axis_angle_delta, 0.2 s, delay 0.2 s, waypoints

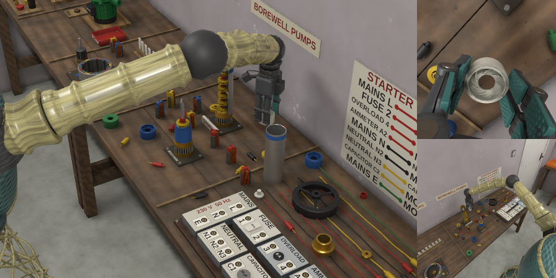R 927 -318 97, 0 0 -100, 97 26 0, 50. Base. Camera -386 -1409 1248, 56 58 -59, 72 -70 -1

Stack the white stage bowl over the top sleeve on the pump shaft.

position: -5.8 2.8 6.4; rotation: -0.17 0.98 -0.14 0.2; gripper: 4.1
base: 0.0 0.0 0.0
